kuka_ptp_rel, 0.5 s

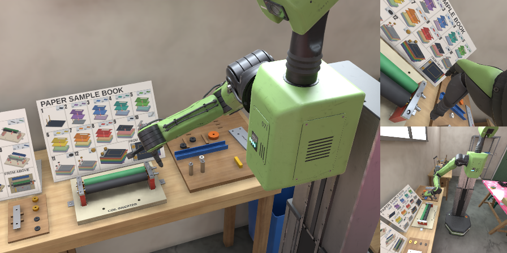R joints -21 48 113 -111 94, 251 -499 125, -29 -19 -94, 4 -98 18, 70, tips 15 -12 123, 15 103 125, 6 43 74, -10 40 66. Torso joints 839. Base. Camera 479 632 1052, -24 -78 -58, -95 31 -1

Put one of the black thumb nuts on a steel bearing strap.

PTP_REL {A1 -0.36, A2 0.31, A3 0.18, A4 0.06, A5 0.32}
GRIP(70.1)
